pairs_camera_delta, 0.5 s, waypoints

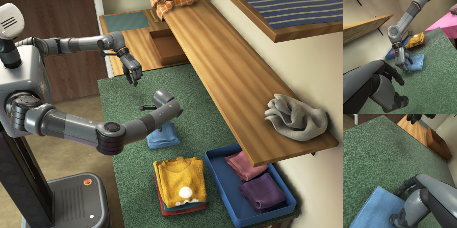R -54 50 1481, 3 85 52, -6 -52 85, 28, tips 17 16 124, 26 77 125, 6 44 75, -13 40 67. L -185 -156 1541, 11 85 51, -73 -28 63, 13, tips 17 -26 124, 25 -67 125, 6 -44 75, -13 -40 67. Base. Camera 1070, -2 -73 -68

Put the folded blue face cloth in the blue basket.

R: position x=+0 y=+2 z=+2 grip=+1 thumb thumb_x=-1 thumb_y=+0 thumb_z=+0 index index_x=+0 index_y=+0 index_z=+0 middle middle_x=+0 middle_y=+0 middle_z=-1 ring ring_x=+0 ring_y=+0 ring_z=+0 | L: position x=+0 y=+0 z=+0 grip=+1 thumb thumb_x=+0 thumb_y=+0 thumb_z=+0 index index_x=+0 index_y=+0 index_z=+0 middle middle_x=+0 middle_y=+0 middle_z=+0 ring ring_x=+0 ring_y=+0 ring_z=+0 | base forward=+0 left=+0 turn_left=+0.0
